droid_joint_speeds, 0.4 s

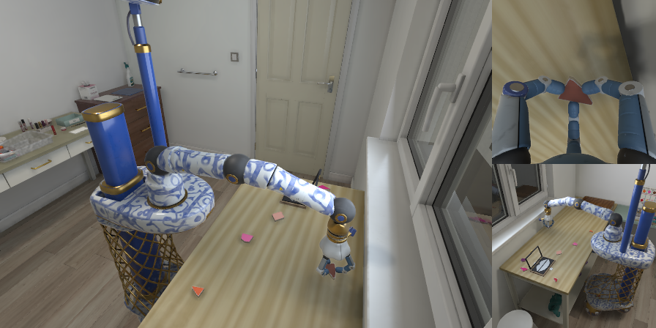R joints 8 75 16 35 -16 70 62, 717 -41 65, 3 1 -100, 49 -87 1, 29, tips 0 -24 132, 19 10 132, -19 11 132. Torso joints 547. Base. Camera 672 -686 809, -32 80 -50, 93 36 0

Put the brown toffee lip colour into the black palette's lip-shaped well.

[0.00, 0.01, 0.00, -0.01, 0.00, 0.01, 0.00, 0.90, 0.000, 0.000, 0.000, 0.000, 0.000, 0.000, 0.000, 0.000, 0.000, 0.000, 0.002, 0.248, 0.001]
